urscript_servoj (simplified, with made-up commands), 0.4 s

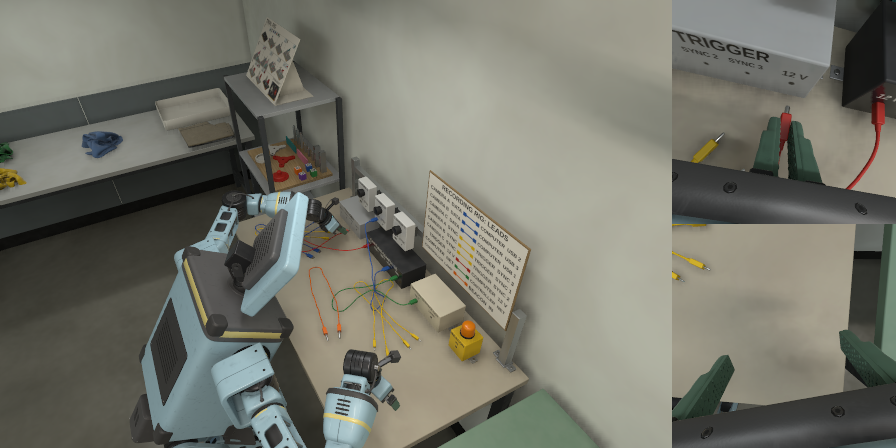R joints 129 92 -72 137 97 -89 31, 385 -372 148, 33 9 -94, 26 -97 0, 110. L joints 131 63 -103 96 67 -51 42, 663 399 60, 64 0 -77, 0 -100 0, 10. Torso joints 305. Base. Camera 12 -962 1310, 32 71 -63, 89 -44 -4
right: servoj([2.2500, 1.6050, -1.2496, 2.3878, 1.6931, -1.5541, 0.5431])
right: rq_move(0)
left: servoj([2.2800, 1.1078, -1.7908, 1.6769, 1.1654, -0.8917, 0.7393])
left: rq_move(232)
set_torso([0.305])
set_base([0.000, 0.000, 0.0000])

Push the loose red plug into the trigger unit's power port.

left: servoj([2.2569, 1.0713, -1.7856, 1.6172, 1.1708, -0.8647, 0.7197])
left: rq_move(255)
set_base([0.000, 0.000, -0.0001])
